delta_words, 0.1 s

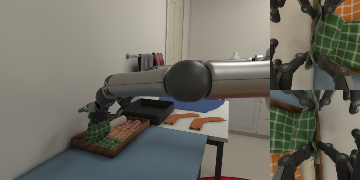R -147 304 916, -75 64 -14, -65 -69 32, 0, tips 0 -8 146, 23 78 145, 0 9 148, -23 83 143. L -191 306 835, -36 64 68, 64 69 -32, 0, tips 0 5 144, 23 -78 145, 0 -12 148, -23 -78 145. Camera 448, 0 19 98, 100 0 0

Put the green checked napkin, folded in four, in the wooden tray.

R right 16 down 6 near 7 tipnear 1 tipright 2t500514493i500500500m500480490r500505496 L right 15 down 7 near 7 tipnear 1 tipright 2t500490495i500500500m500520492r500500500
